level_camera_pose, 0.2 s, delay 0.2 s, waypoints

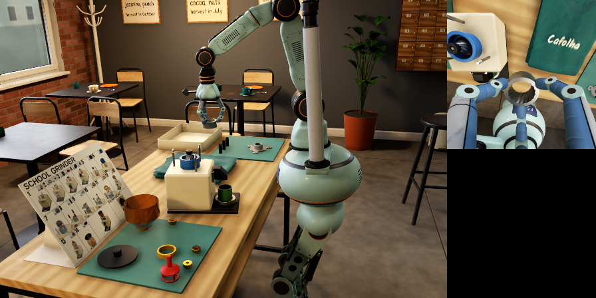R -72 434 1625, 1 100 0, 57 -1 82, 51, tips 0 -33 146, 29 17 146, -30 17 146. Base. Camera 738, -1 33 94, 100 3 0
R482609656501600500557499582051t500500500i500500500m500500500 B500500500

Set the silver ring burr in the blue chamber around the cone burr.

R471611634501600500557500582036t500525490i469482483m530481483
